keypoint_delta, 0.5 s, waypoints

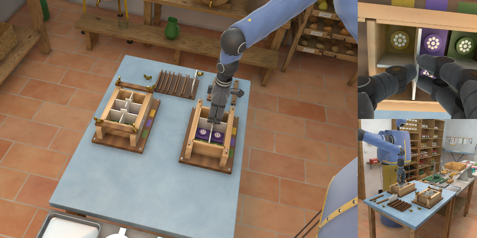R 234 1015 913, -1 100 -5, -18 -5 -98, 0, tips 0 -12 176, 15 10 178, -15 9 178. Base. Camera 1108, 7 75 66, 100 -9 0

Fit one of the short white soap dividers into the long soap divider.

R500500500503501515497500485t500491500i500507500m500509500
